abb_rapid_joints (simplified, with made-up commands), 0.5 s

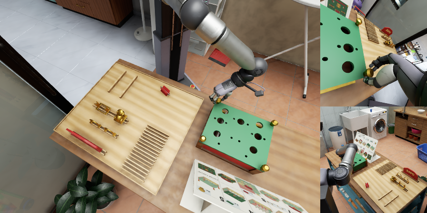R joints 102 19 48 73 98 92 -25, 530 -174 118, 0 1 -100, -31 -95 -1, 28, tips 13 18 104, 19 59 106, 4 57 105, -9 36 47. Torso joints 826. Base. Camera 725 -581 748, -43 23 -88, 51 86 -3
MoveAbsJ [102.1,19.1,47.9,72.7,98.4,91.6,-25.3], v10, fine, tool0;
g_MoveTo 27.5;
Set_thumb [12.8,17.8,104.4];
Set_index [19.4,58.8,105.5];
Set_middle [4.5,57.0,104.5];
Set_ring [-8.8,36.2,47.0];
Set_torso [825.9];
Set_base [0.0,0.0,0.0];

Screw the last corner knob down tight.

MoveAbsJ [115.5,33.7,36.8,105.8,60.9,59.8,-60.7], v300, fine, tool0;
Set_thumb [12.8,19.0,104.4];
Set_index [19.5,59.4,105.4];
Set_middle [4.9,59.2,105.0];
Set_ring [-8.8,34.1,52.7];
Set_base [0.1,0.0,0.0];
